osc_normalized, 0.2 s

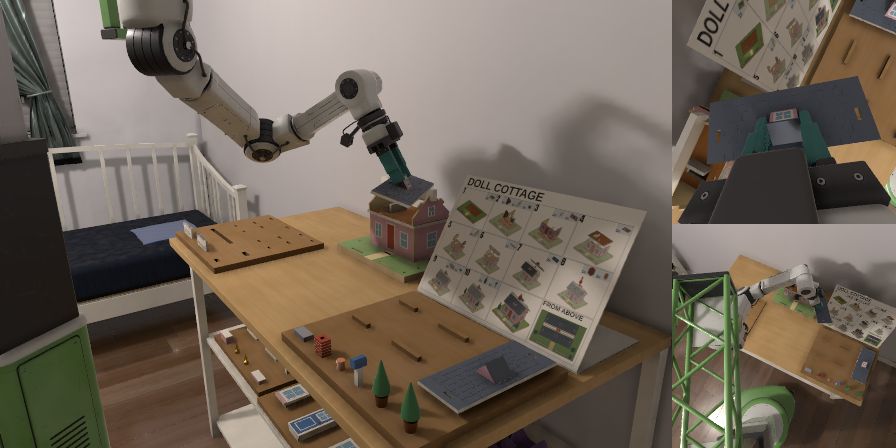R 576 -432 1079, 2 -47 -88, -100 -5 0, 39. Base. Camera -511 -815 1314, 85 43 -29, 44 -90 -3

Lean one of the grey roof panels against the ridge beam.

[0.252, 0.025, 0.036, 0.101, 0.019, 0.202, 0.38, 0.000, 0.000, 0.000]
